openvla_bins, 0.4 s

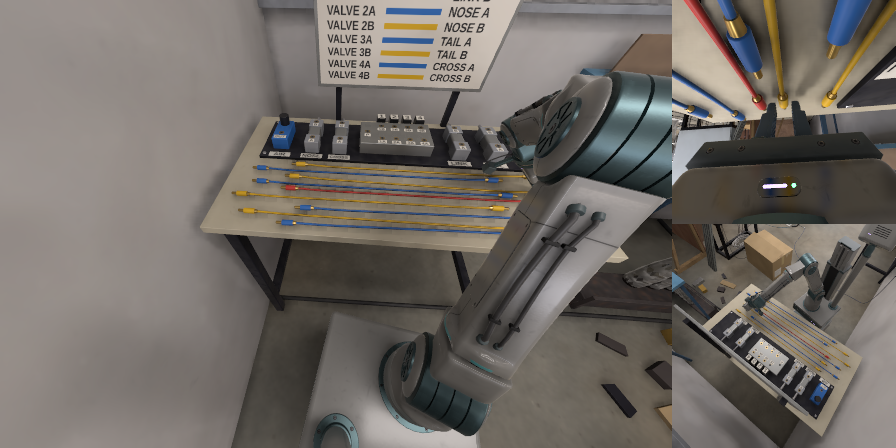R 559 -100 614, 66 50 56, 9 -79 60, 21. Base. Camera 454, 0 -61 -79

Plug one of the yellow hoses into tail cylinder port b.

128 136 138 128 129 128 39 128 128 128
